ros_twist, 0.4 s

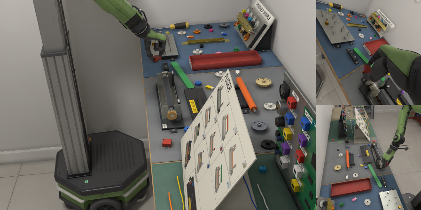R 318 -283 111, 0 0 -100, 90 43 0, 12, tips 15 28 124, 15 66 126, 7 44 63, -10 42 56. Base. Camera 158 -1817 843, 8 84 -53, 99 -14 -6

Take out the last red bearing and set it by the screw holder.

twist: {linear: {x: -0.003, y: -0.005, z: -0.108}, angular: {x: 0.01, y: 0.00, z: 0.00}}
gripper: {position: 0.000}
thumb: {thumb_x: 0.005, thumb_y: 0.000, thumb_z: 0.000}
index: {index_x: 0.000, index_y: 0.000, index_z: 0.000}
middle: {middle_x: 0.000, middle_y: 0.002, middle_z: 0.000}
ring: {ring_x: 0.000, ring_y: 0.002, ring_z: -0.002}
cmd_vel: {linear: {x: 0.000, y: 0.000}, angular: {z: 0.000}}
